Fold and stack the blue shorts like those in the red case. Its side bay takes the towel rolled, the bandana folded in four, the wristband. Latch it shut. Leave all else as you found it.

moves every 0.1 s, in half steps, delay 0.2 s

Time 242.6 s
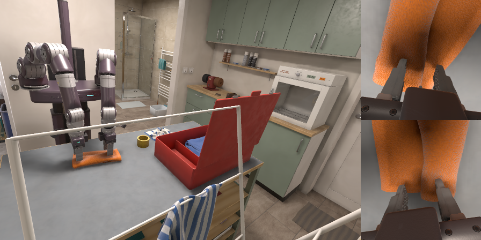C521 R389644447496600505562507421048e366524462 L420644465496600504438495579047e410525492

hold
L499498503
hold
hold
hold
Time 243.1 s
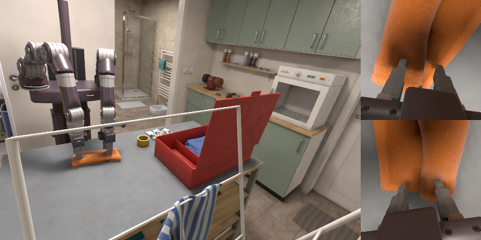C521 R388644449495600506561508421045e366523463 L419644466495600505439493579047e410524492

hold
hold
R497500504
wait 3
R500492500503500501504 L500494500501500502500
R503486496504500503507 L502488499501500502504
R505484493504500503500 L503486496504500503500
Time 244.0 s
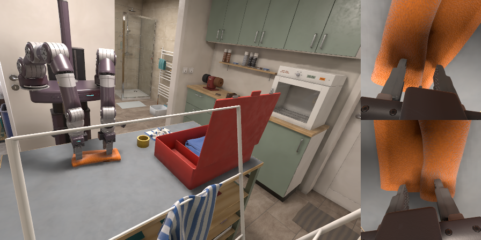C521 R388644449495600506561508422045e366523463 L419644466495600505439493579047e410524492

R507488492504500504504 L504488494504500503506
R510494488507500505500 L507492492504500504500
R512498485508500507503 L509496491504500504500
R515500481511500508500 L511500486507500505500
